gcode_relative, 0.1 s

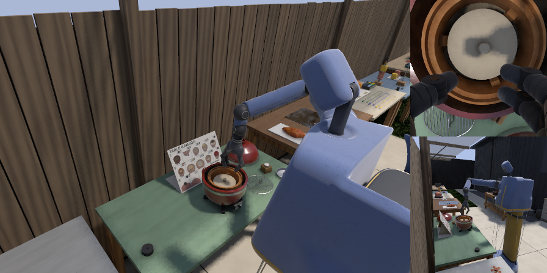R 637 -269 260, 8 4 -100, 99 8 8, 50, tips 0 -37 176, 15 36 178, -15 36 178. Base. Camera -163 720 1211, 62 -59 -51, -68 -74 3

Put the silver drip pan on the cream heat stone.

G91 G1 X-5.8 Y-22.4 Z-1.6 A-0.4 B-1.0 C-2.0 S50.9
